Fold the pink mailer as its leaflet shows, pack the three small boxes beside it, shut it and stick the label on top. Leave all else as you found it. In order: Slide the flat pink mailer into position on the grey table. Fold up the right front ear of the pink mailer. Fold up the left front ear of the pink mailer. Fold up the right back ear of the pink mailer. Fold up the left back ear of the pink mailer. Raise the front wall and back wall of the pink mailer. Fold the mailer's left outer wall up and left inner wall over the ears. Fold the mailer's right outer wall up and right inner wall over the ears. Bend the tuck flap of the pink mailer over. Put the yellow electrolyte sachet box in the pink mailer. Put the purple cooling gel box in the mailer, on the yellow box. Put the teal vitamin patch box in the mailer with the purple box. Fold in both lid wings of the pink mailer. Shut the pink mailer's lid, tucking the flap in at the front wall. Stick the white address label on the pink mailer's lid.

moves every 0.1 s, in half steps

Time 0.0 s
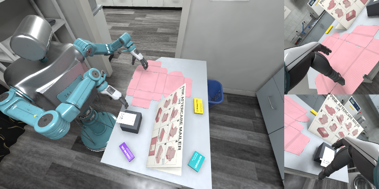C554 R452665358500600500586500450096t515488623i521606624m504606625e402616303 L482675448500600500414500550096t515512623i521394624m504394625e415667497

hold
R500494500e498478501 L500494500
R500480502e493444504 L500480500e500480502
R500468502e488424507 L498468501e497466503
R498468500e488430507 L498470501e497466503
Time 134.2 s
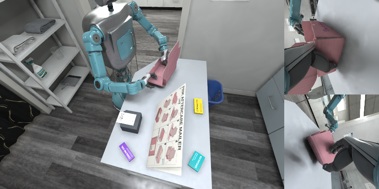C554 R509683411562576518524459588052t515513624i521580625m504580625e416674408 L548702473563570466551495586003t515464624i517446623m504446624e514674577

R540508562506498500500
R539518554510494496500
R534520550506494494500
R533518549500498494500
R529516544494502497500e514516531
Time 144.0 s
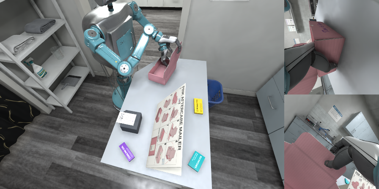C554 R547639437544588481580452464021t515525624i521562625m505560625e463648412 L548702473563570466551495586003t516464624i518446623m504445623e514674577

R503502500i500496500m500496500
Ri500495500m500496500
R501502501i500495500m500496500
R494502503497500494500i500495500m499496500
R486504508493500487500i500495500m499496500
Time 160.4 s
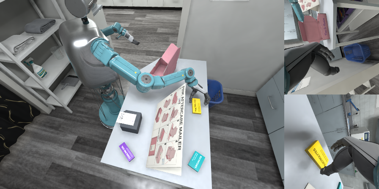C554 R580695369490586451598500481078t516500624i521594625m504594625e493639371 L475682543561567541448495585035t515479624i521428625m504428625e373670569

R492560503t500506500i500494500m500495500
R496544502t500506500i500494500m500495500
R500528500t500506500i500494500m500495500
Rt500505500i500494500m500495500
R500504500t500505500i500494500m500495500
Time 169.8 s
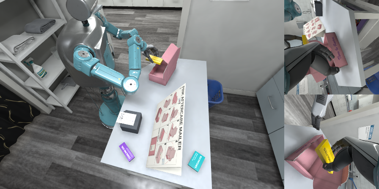C554 R512658446544587475549500587049t516515624i521579625m504580626e473643371 L506682490574567505498495600035t515479624i521428625m504428625e431670564

hold
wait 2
R530512513
R561528526
R569548530
R561564526
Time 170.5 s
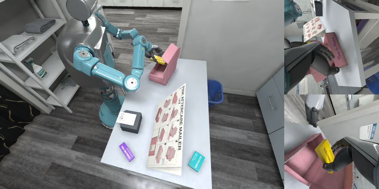C554 R522664450543587475549500587049t516515624i521579625m504580626e474645375 L506682490574567505497495600035t515479624i521428625m504428625e431670564

R551578521500502500500
R541578517
R524552509500500498500
hold
hold
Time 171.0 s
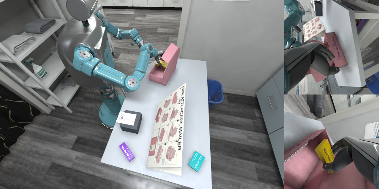C554 R530678454543587475550500587049t516515624i521579625m504580626e472651379 L506682490574567505497495600035t515479624i521428625m504428625e431670564

hold
R500532500
R500566500
R500580500
R500576500
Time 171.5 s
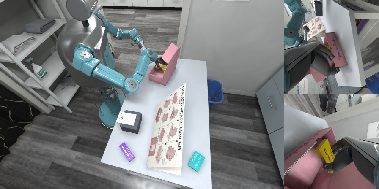C554 R530689454543587475550500587049t516515624i521579625m504580626e469656379 L506682490574567505498495600035t515479624i521428625m504428625e431670564

R498566500
R498556500
R500540500
R500524500
R500512500
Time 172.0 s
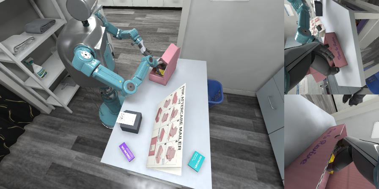C554 R530703454544586475550500587049t516515624i521579625m504580626e465661380 L506682490574567505498495600035t515479624i521428625m504428625e431670564

Re502496498
hold
hold
hold
Rt501509499i500494500m500496499 Lt500503500i500497500m500497500
R500500498t500503500i500498500m500499500 Lt500508500i500492500m500491500
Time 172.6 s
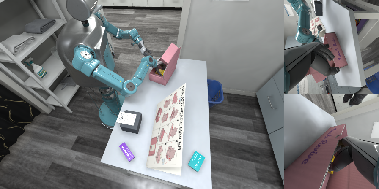C554 R530703454544586475550499587050t516514624i520579625m504579626e466660380 L506682490574567505497495600038t515480624i521426625m504427625e431670564

Rt500499500i500501500m500501500 Lt500514500i500486500m500486500
R500494500t500499500i500501500m500502500 Lt500517500i500483500m500483500
R500466500t500498500i500502500m500502500
R500432500500502500500t500498500i500502500m500503500 Lt500508500
R500412500t500494500i500506500m500505500
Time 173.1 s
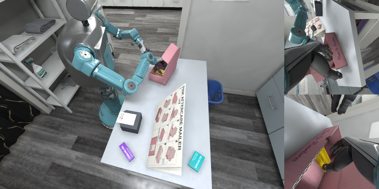C554 R530693454544586475550500586055t516511624i520582625m504582626e467658379 L506682490574567505498495600074t515498624i521408625m504409625e431670564

R498408502t500491500i500509500m500509500 L500500502500498502500
R494414516t499493500i501507500m500507500 L496502514496492506500
R489422532 L493502528490484512500
R481428547e529466539 L489504544487472520500
R475432551 L488504554483464527500
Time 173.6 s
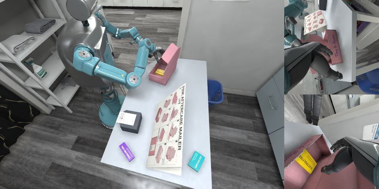C554 R528673460543586475551500586071t515504625i521590625m504590626e474649384 L505683496566574510486500599075t515499624i521408625m504408625e428670566

R477426537 L488506554481460529500
R480416517 L487504550481460531500
R486412492 L489504548481460531500
R493412472 L491504548481460529500
R497416456 L491506548481460529500
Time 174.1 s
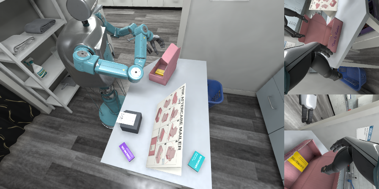C554 R523649461543586475550500586071t515504624i521590625m504590626e479639389 L500685511536592514446509584075t515499624i521408625m504408625e422669569

R500422448 L491506548481460531500
R502428440 L489506550481460531500
R504434432 L490506554481462529500e484498506
R508444426 L488508562481462529500e478496509
R508458426 L486508562483464529500
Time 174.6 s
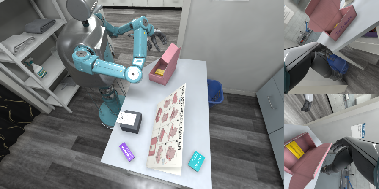C554 R524631443543586475550500586071t515504624i521590625m504590626e480630378 L496687526505600503418503557075t515499624i521408625m504408625e418668571

R505478452 L491504540489476518500
L496502514
L500502502
hold
R500500500
hold
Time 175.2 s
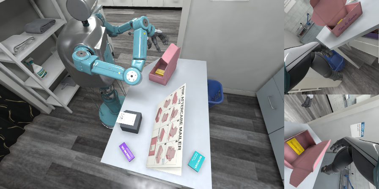C554 R524629439543586475551500586071t515504624i521590625m504590626e478628374 L495688529500600500414500551075t515499624i521408625m504408625e416667572

B499499501
B497496502
B493492504
B490488507
B486485509
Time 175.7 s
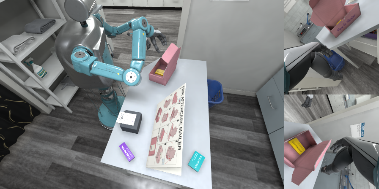C554 R522629438544586475549500587071t515504624i521590625m504590626e477628372 L491688527500600500413500550075t515499624i521408625m504408625e412667569

B483481511
B480477513
B477473515
B474469517
B471466519
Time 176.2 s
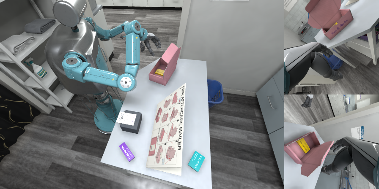C554 R512630431545586477545500589071t515504624i521590625m504590626e470628362 L476688519500600500411500545075t515499624i521408625m504408625e395667556

B469463521
B467460522
B464458524
B462455525
B461453526
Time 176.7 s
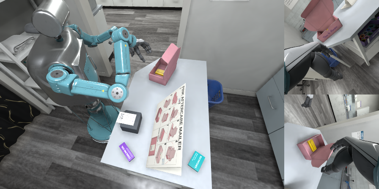C554 R495629418547586482537500593071t515504624i521590625m504590626e460628346 L452688502500600500407500537075t515499624i521408625m504408625e367667532

B459451527
B457449528
B456447529
B456447530
B455446530
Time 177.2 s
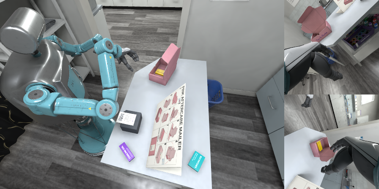C554 R476629399549586487526500597071t515504624i521590625m504590626e450628324 L424688478500600500404500527075t515499624i521408625m504408625e337667499

B454445531
B454445531
B455445530
B455445530
B455446530
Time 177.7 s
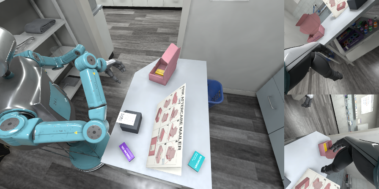C554 R459629377550586493514500599071t515504624i521590625m504590626e441628299 L398688449500600500401500515075t515499624i521408625m504408625e308667459

B456447530
B457448529
B458450528
B460452527
B461454525
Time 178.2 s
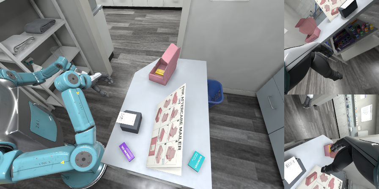C554 R445629355550586499503500600071t515504624i521590625m504590626e436628276 L376688420500600500400500504075t515499624i521408625m504408625e286667420

B463457524
B465459523
B468462522
B470465520
B473468518
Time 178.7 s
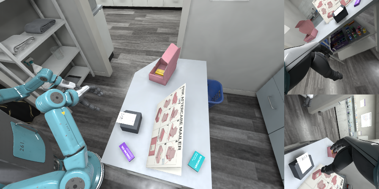C554 R437629338550586503495500600071t515504624i521590625m504590626e434628257 L362688397500600500400500495075t515499624i521408625m504408625e272667387

B476471516
B479475514
B481479512
B485483510
B488486507
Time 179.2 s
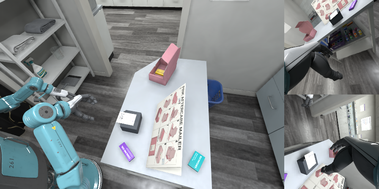C554 R431629325550586506489500599071t515504624i521590625m504590626e434628246 L353688380500600500401500489075t515499624i521408625m504408625e265667367

B491490505
B495494503
hold
B501497502
B501492504
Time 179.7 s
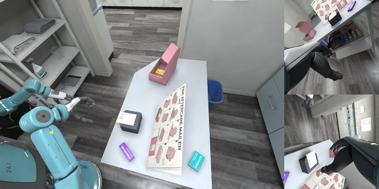C554 R430629323550586506488500599071t515504624i521590625m504590626e434628243 L352688376500600500401500488075t515499624i521408625m504408625e264667362

B502485506
B503478508
B503473510
B504468513
B505463515
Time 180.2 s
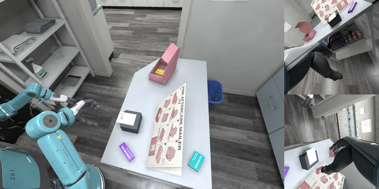C554 R437629318550586508484500599071t515504624i521590625m504590626e444628239 L357688369500600500401500485075t515499624i521408625m504408625e269667352

B506458517
B507454519
B508450520
B508446521
B509442523
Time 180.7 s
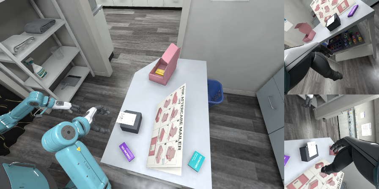C554 R451629310549586511478500597071t515504624i521590625m504590626e465628230 L368688356500600500402500478075t515499624i521408625m504408625e283667330

B510439525
B510436526
B510434527
B510432527
B511431527
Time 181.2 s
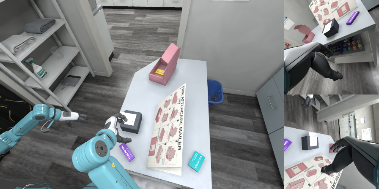C554 R475629299547586517467500594071t515504624i521590625m504590626e495628222 L387688335500600500405500468075t515499624i521408625m504408625e303667302

B511430528
B511430529
B511430528
B511431528
B511432527
